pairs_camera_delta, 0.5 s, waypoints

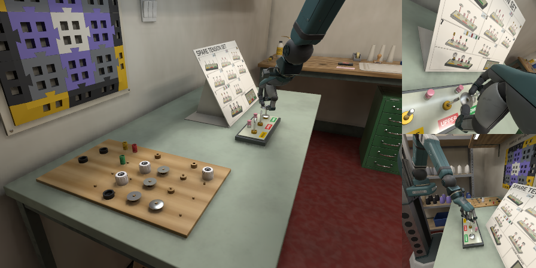R 223 -87 888, -2 91 42, -22 -41 89, 14, tips 17 26 107, 17 67 108, 6 44 65. Base. Camera 375, 0 -91 -42

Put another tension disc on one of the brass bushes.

position x=-12 y=+3 z=-3 rotation rx=-0.3 ry=+0.0 rz=+1.6 grip=-14 thumb thumb_x=+0 thumb_y=+2 thumb_z=-1 index index_x=+0 index_y=-4 index_z=-2 middle middle_x=+0 middle_y=+0 middle_z=+0 | base forward=+0 left=+0 turn_left=+0.0
